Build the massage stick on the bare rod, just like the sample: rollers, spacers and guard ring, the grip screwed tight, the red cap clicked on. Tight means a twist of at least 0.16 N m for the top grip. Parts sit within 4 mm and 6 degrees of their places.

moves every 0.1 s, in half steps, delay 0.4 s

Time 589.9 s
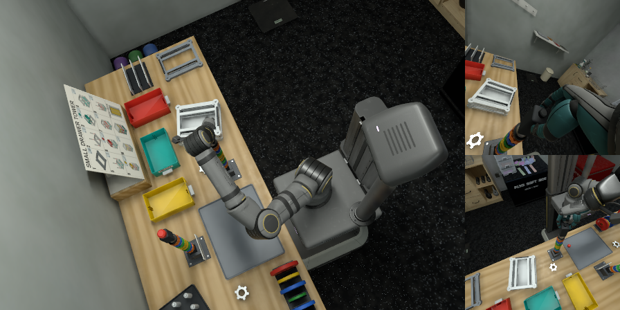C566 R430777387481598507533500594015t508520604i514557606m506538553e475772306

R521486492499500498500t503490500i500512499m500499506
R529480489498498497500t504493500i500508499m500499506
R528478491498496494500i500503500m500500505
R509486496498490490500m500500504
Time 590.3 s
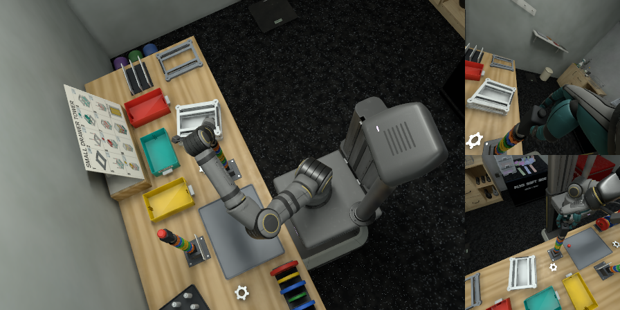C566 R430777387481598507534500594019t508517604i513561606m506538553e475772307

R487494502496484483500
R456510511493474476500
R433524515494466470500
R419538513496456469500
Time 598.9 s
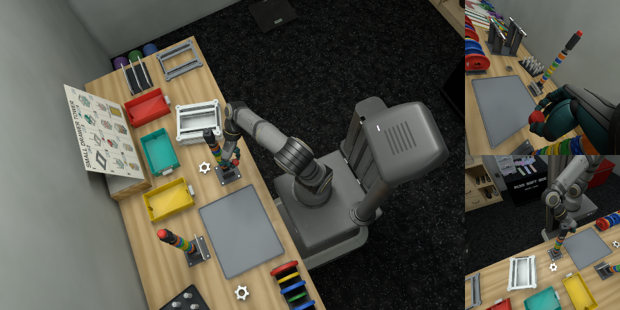C566 R448808373515598486433500426018t511521604i519552605m502552605e500734344

R445376543498536501500
R436386542500544500500
R434398538501550502500
R438416531500554503500
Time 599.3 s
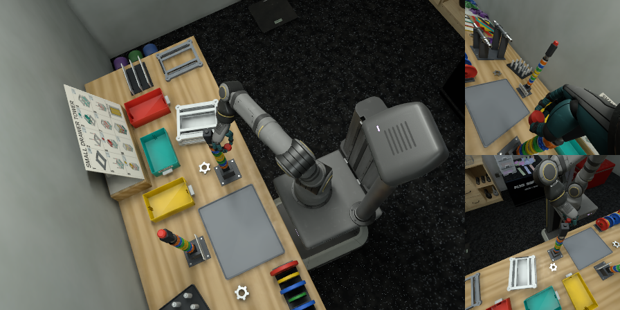C566 R444785379513598484424500435018t511521604i519552605m502552605e501733342

R447438522498554501500
R462458512498554501500e491504477
R478478503498552501500e500504461
R492494496501544502500t506533486
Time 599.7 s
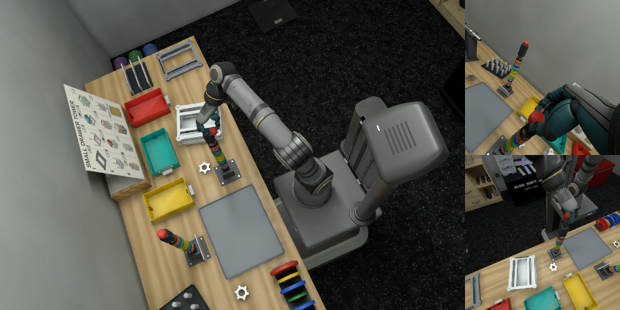C566 R434766387509598482410500456018t512521604i519552605m502551605e500733348

R500508493501536502500t506526491i497480491m502492496
R504526495501526502500t505525491
R502538496500518500500
R502540499i492482491
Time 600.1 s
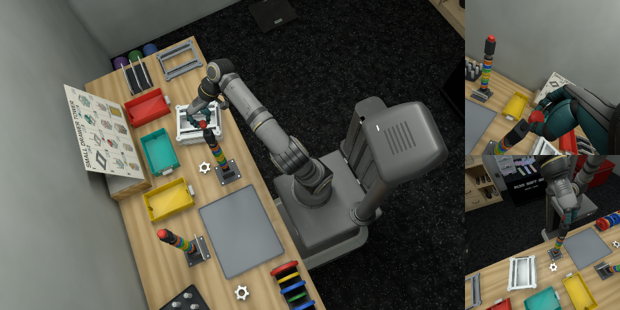C566 R428760389503598479401500486018t512521604i519552605m502551605e497734345

R500534500
Rt507526491i493481491
R500510500i500482492
hold
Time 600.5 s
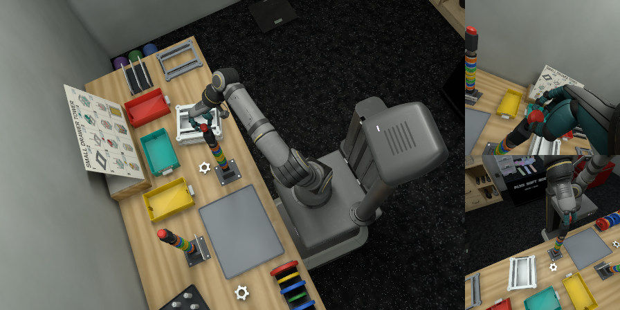C566 R429764388499598479400499501017t512521604i526548604m504552605e497736337

Rt500528490i498481491m500493497
Ri494481490m500491496
Rm501489495
R498500501496500505500
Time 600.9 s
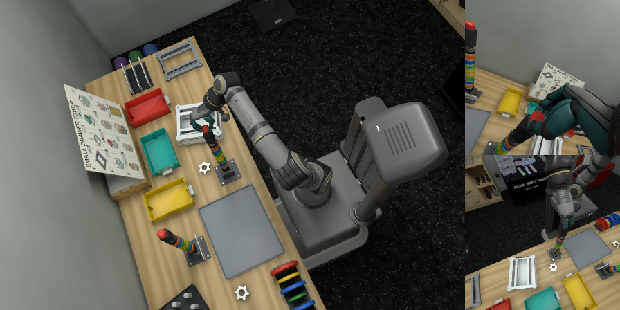C566 R429768388499598479400499502017t518520604i521550605m504551604e497736335

R500498500488500514500t500518492i498492498m500491498
R500500500485502517500t502521490i498489496m500494499
Rt499496504i500507505m499505505
R498502501t500497503i501503503m499502504
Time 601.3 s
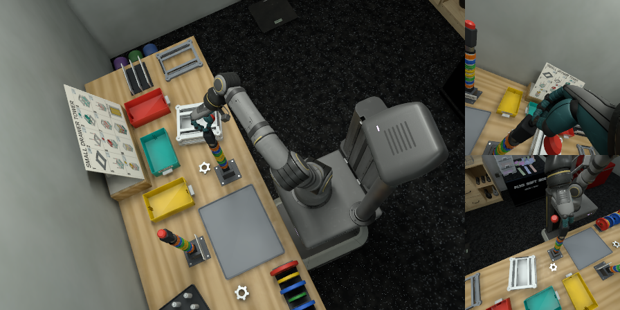C566 R429768388499598479400499502000t516532601i519539600m504548603e497736335

Rt500500503i500500502
Rt500504501
hold
Rt501510496i499492497m501496499
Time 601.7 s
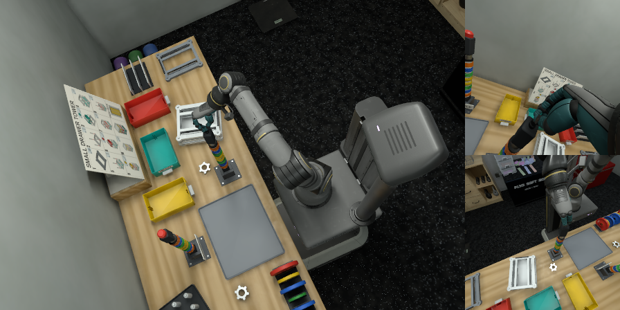C566 R429768387491596473400491503000t513533603i517543604m504542603e498736335

Rt501506497i500495498m500500499
Rt500493499i501510501m500511501
Rt500480501i501521501m500519502
Rt500478501i501522500m500520501
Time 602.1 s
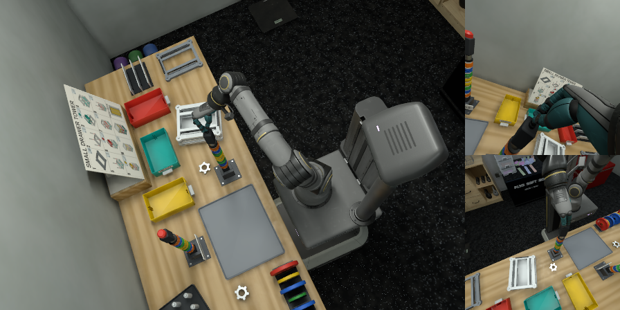C566 R429768388490596473400491503000t512534605i517543606m503542605e499735335

Rt500483500i500516499m500516499
Rm500509499
hold
hold
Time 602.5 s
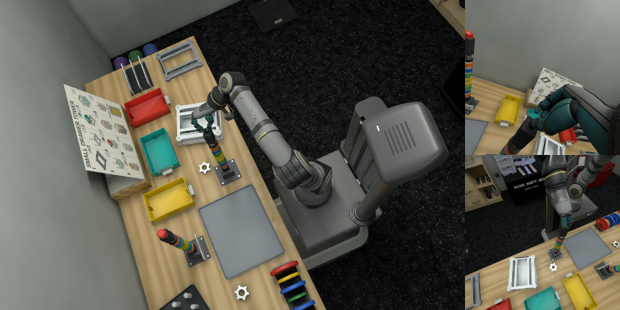C566 R429768388490596473400491503009t512529604i518551606m503551606e499735335

hold
hold
R500500500500496500500
R500500500503492500500
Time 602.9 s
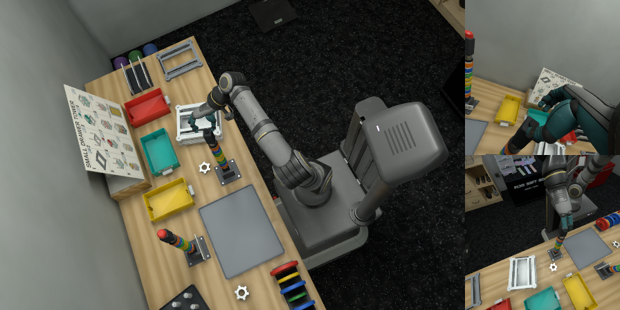C566 R429768388490596473400491503041t512512604i518567605m503566605e499735335

R498504501503484498500
R497506500505474494500
R497508500508466490500
R497510500508458487500
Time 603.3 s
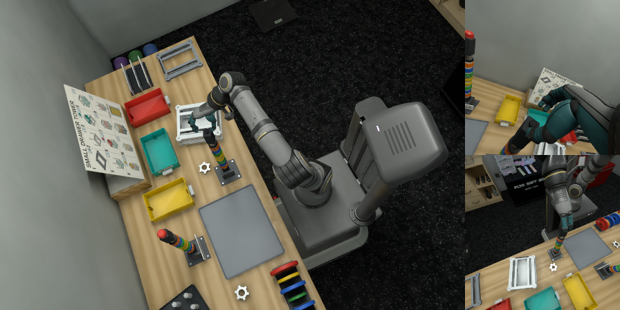C566 R429768387491596473400491502042t512512604i518567605m503566605e499735336

R497508500508454490500
R500504500507456493500
R500504500506460498500
R499506498504466499500
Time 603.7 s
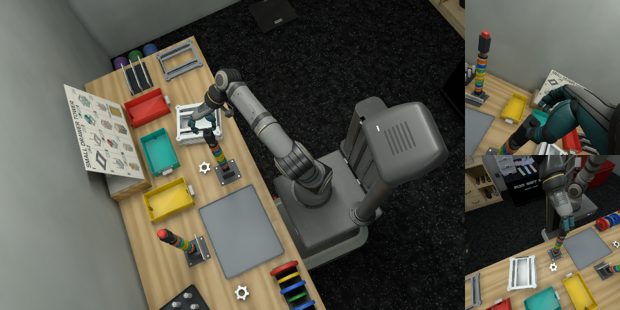C566 R429769387499597475401495486042t512512604i518567605m503567605e500734341

R499506498503474500500
R499504498500484500500
R499502498500490500500
R499502498500496500500
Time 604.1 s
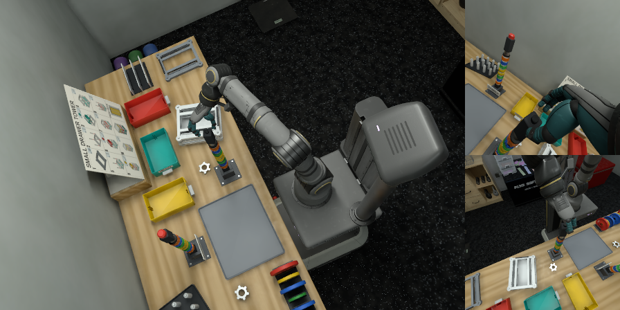C566 R429770388508598480408500462042t512512604i518567605m503567605e499734350

hold
R500500500
hold
hold
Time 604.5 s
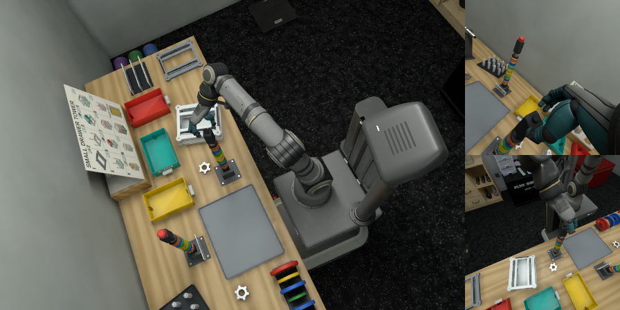C566 R429771388510598482412500453042t512512604i518567605m503567605e495735351

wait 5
R497484500
R497468500
R497444502501504502500
R496428508504510502500
R492424513508518504500
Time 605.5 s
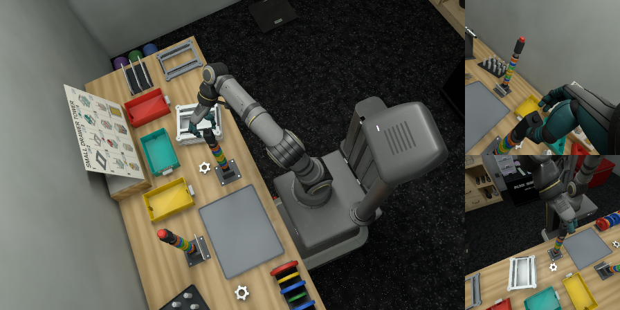C566 R430771388510598482412500453042t512512604i518567605m503567605e495735351

R489430522511528505500e494502499
R482436537512540504500
R478440552512550504500
R473444570509556503500
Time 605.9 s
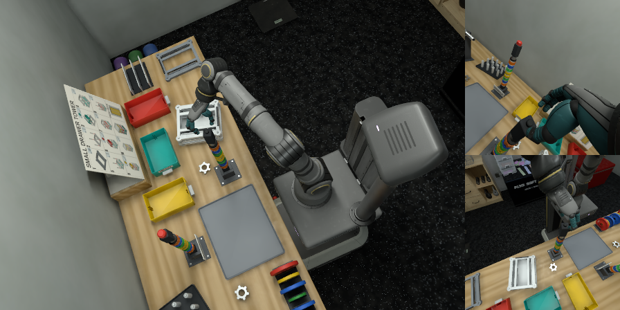C566 R429765388509598482411500454042t512512604i518567605m503567605e494735351

R474450582508560501500
R478460591504560502500
R481468596501562502500
R491478599498562501500
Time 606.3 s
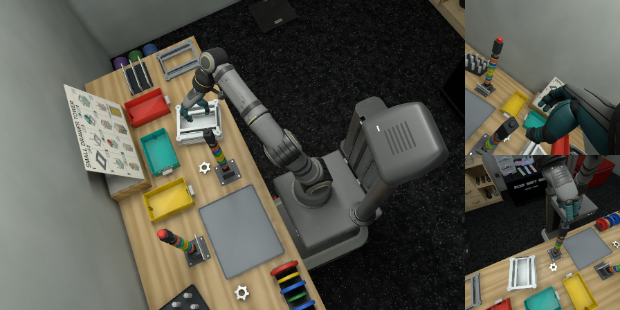C566 R427752394504599488403500474042t512512604i518567605m503567605e492736352

R500486598498562501500
R509494596498562501500
R516498593500562500500
R522502592500562500500
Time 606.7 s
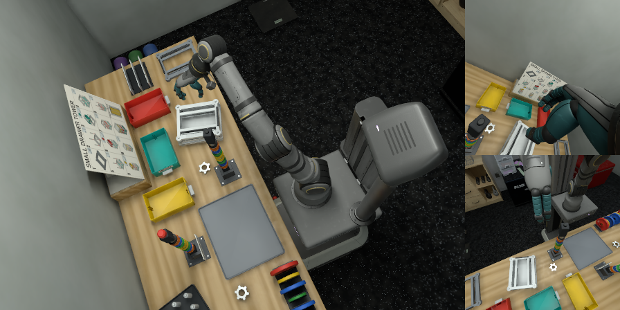C566 R423744408499600490400500509042t512512604i518567605m503567605e486739358

R528506590503562500500
R536508587503562498500
R541508584505560497500
R548510579505560497500e487516516
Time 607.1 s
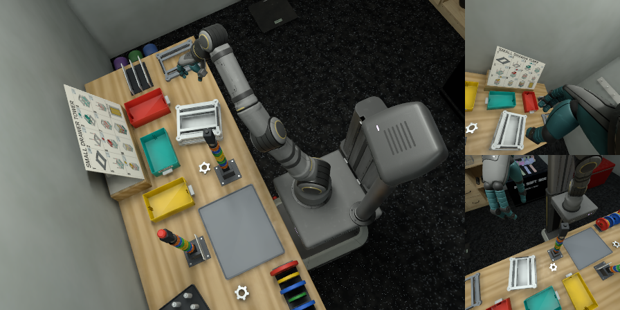C566 R424742425496599490410500544042t512512604i518567605m503567605e483743367

R555512572505562494500
R562516561506562491500
R571520550506560491500
R581528539505560489500
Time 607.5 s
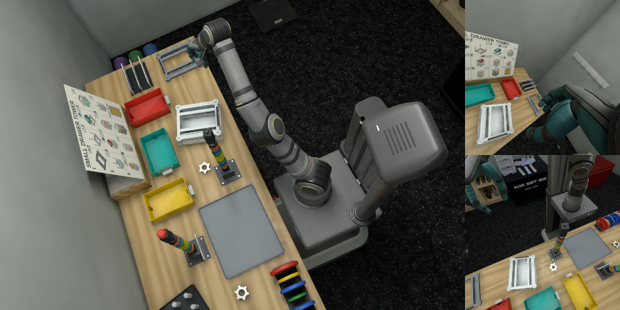C566 R429743438493599492429501570042t512512604i518567605m503567605e482745371

R592536526505560489500
R604546513502560486500e463512447
R610552501502558486500e461518444
R611554491501554487500e462522449
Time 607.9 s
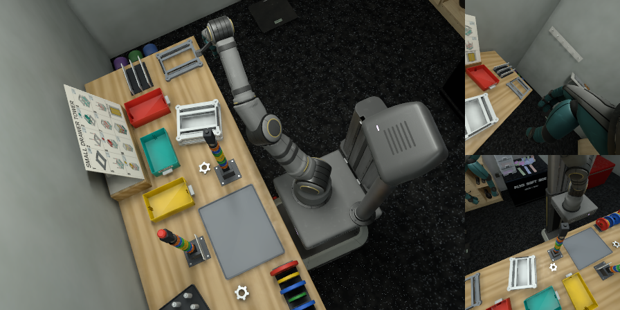C566 R441746451495600498462500592042t512512604i518567605m503567605e480747372

R603552484501550487500e465524456
R590546482499540488500e472522466
R573538483499532491500e477520477
R552528488498522494500
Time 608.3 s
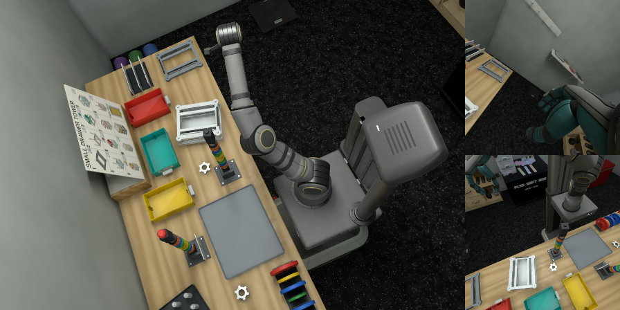C566 R458754455501600500496500600042t512512604i518567605m503567605e474749364

R533520492499514496500
R517510496498508497500
hold
hold
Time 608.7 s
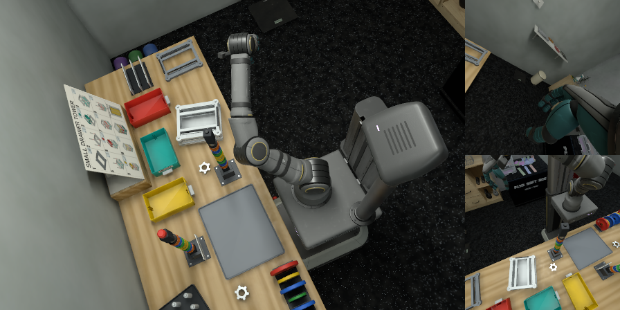C566 R474762452507600499522500598042t512512604i518567605m503567605e469752357

hold
B499500500
B492500500
B478501500
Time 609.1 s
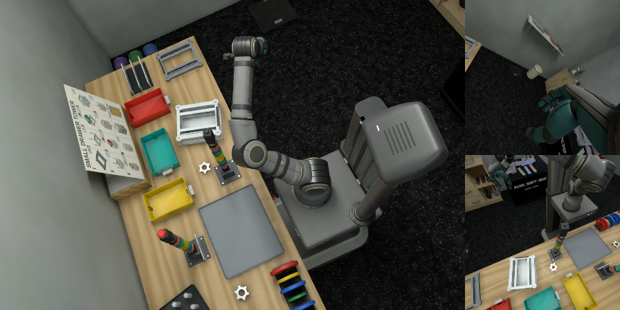C566 R479764451508600498528500596042t512512604i518567605m503567605e468753357

B463501500
B452502500
B445502501
R502500499 B443502501
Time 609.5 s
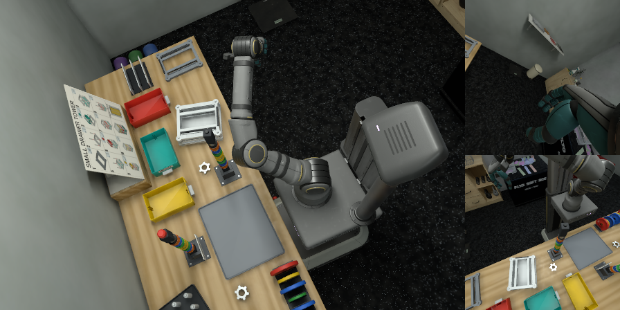C566 R479764451509600497528500596042t512512604i518567605m503567605e469753357

B446502500
B454502500
B466501500
B481501500
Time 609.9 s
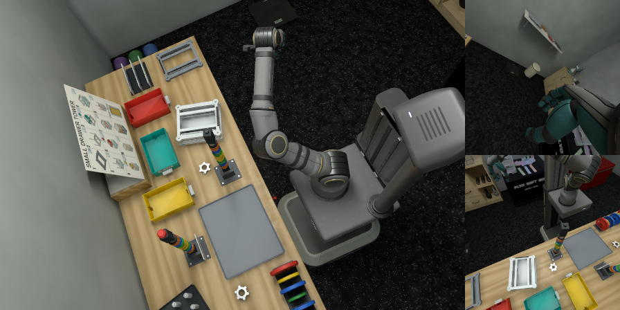C566 R495764457509600497528500596042t512512604i518567605m503567605e487753364

B493499497
B496493487
B494485472
B489478458
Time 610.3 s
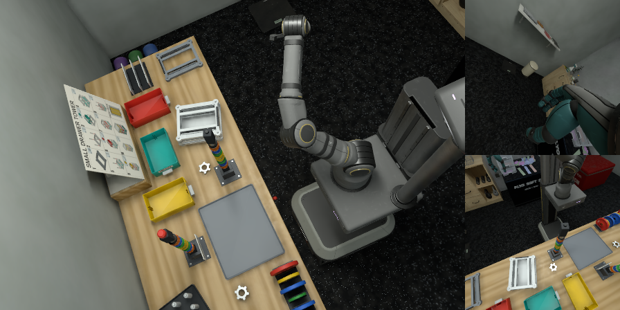C566 R517764465508600497528500596042t512512604i518567605m503567605e506753371

R501500504500500500500 B486472446
B483468437
B481465430
B480463427
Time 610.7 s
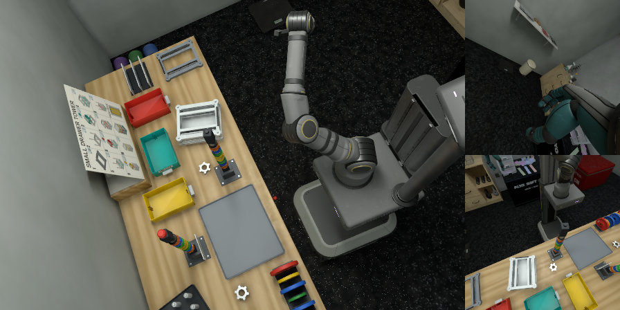C566 R522764470508600497532500595042t512512604i518567605m503567605e507753377

B480463428
B481465432
B483469438
B486474448
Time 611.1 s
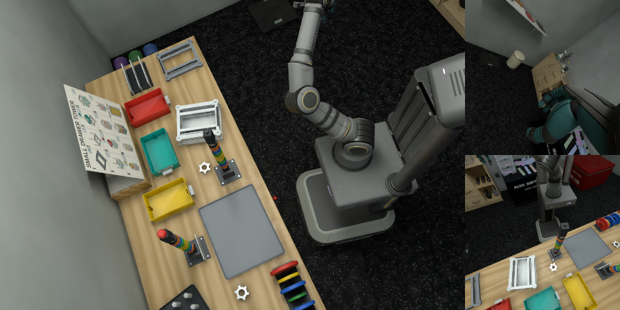C566 R543764493508600496549500587042t512512604i518567605m503567605e511753403

B489480461
B493487475
B497494489
hold
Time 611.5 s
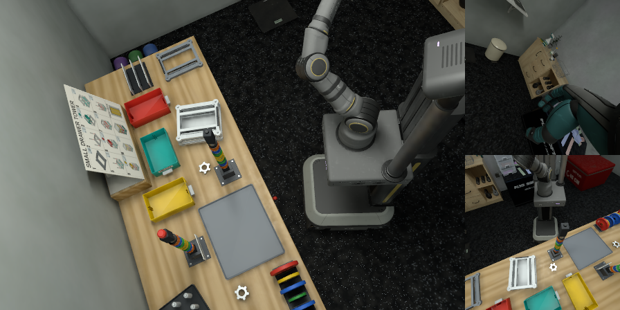C566 R571764513507600494565500576042t512512604i518567605m503567605e522753432

hold
hold
hold
hold
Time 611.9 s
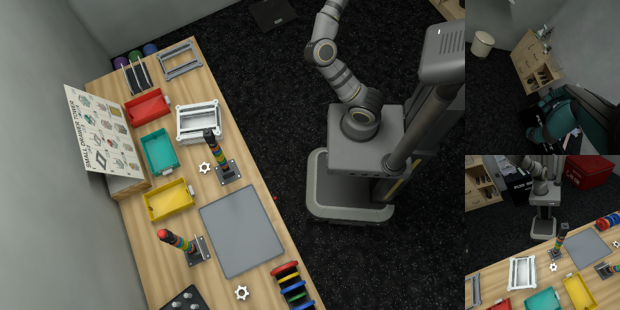C566 R584764519506600493571500570042t512512604i518567605m503567605e528753442

R497502500
R498508501e500510500
R498516501e500518500
R500526500e501528502
R499532498e500534500
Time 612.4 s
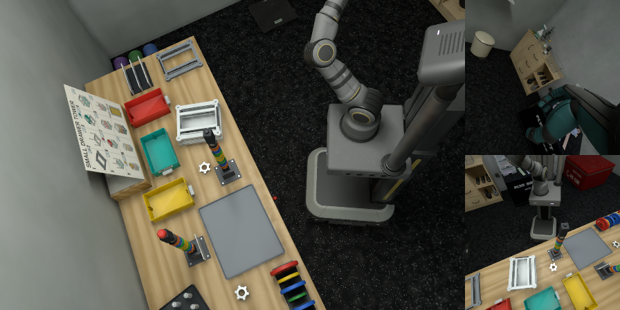C566 R583764519506600494571500570042t512512604i518567605m503567605e528753442

R499540498e500542500
R497548500e499548498
R498556501e499552498
R498564501e496556498
